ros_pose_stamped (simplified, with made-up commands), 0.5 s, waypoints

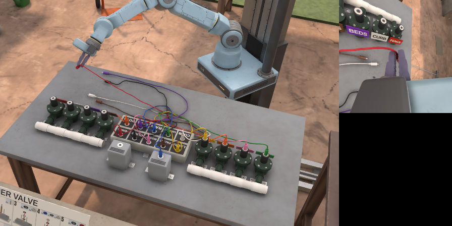R 845 -79 208, 75 32 -58, 65 -48 59, 6. Base. Camera 1264 1303 1268, -39 -60 -69, -85 52 3
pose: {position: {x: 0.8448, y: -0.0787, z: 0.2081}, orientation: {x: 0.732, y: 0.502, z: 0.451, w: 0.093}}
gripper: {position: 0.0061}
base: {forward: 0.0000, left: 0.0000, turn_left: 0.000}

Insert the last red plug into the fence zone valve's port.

pose: {position: {x: 0.8844, y: -0.0688, z: 0.2123}, orientation: {x: 0.753, y: 0.350, z: 0.553, w: 0.066}}
gripper: {position: 0.0000}
